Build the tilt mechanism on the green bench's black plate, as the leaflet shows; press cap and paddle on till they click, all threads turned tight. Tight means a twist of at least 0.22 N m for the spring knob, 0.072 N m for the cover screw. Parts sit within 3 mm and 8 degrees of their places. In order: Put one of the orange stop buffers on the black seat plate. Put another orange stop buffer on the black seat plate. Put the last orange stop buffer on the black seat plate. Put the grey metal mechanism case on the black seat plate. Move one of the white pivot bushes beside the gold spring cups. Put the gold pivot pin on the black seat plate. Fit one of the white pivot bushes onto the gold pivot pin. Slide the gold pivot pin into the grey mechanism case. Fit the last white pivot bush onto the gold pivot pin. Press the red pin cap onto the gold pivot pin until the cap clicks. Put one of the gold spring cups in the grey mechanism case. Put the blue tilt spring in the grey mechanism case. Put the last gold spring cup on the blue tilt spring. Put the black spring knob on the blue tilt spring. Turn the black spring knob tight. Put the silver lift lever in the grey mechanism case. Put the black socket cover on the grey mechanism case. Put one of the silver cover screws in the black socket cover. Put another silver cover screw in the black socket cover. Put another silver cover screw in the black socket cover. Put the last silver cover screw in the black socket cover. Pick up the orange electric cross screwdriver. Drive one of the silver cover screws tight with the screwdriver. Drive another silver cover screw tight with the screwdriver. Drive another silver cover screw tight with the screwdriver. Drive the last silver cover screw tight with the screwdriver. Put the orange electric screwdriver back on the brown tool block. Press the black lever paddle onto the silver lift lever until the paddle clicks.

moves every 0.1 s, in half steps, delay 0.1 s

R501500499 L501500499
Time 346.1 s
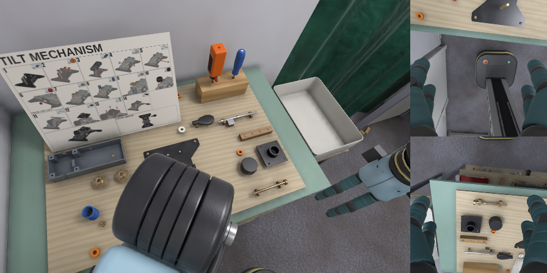C561 R590608280500600500410500456112t519434631i519566631m481566631r481434631e665548266 L500597257500600500590500545112t519566631i519434631m481434631r481566631e479556184

R499500496499498501500
R487506487494496506500
R469516472487490516500 L500498497
R446526452477482528500
R422530431466474542500e494534525
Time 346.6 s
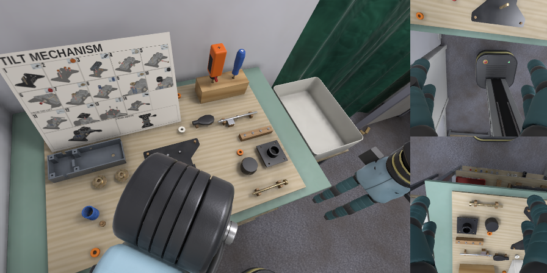C561 R586610277495600495412493452112t519434631i519566631m481566631r481434631e664550267 L500597257500600500590500545112t519566631i519434631m481434631r481566631e479556184

R403526411458472557500e493546530
R386514397449474571500e494558534
R376494392446480585500e496572535
R370470401445494595500e501584535
